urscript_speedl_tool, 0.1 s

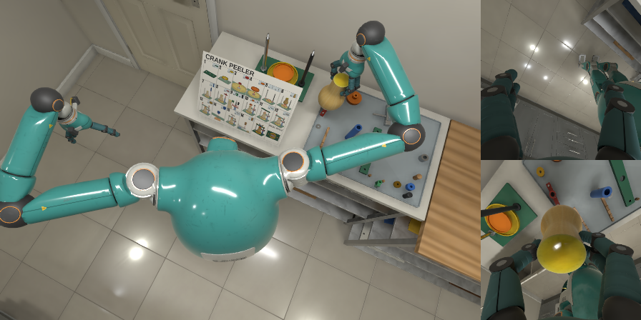R 361 829 552, -1 100 0, 51 0 -86, 53, tips 0 -35 145, 12 35 147, -12 35 146. L -510 853 358, 0 100 0, 100 0 10, 126, tips 0 75 145, 12 -74 147, -12 -74 147. Base. Camera 1131, 0 95 30, 100 0 0

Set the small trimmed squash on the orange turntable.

speedl(in_tool([-0.066, -0.230, 0.004, 0.02, 0.02, -0.47]), a=5) # right
rq_move(177) # right
set_thumb([0.000, 0.000, 0.000]) # right
set_index([0.000, 0.000, 0.000]) # right
set_middle([0.000, 0.000, 0.000]) # right
speedl(in_tool([0.000, 0.000, 0.000, 0.00, 0.00, 0.00]), a=5) # left
rq_move(0) # left
set_thumb([0.000, 0.000, 0.000]) # left
set_index([0.000, 0.000, 0.000]) # left
set_middle([0.000, 0.000, 0.000]) # left
set_base([0.000, 0.000, 0.00])
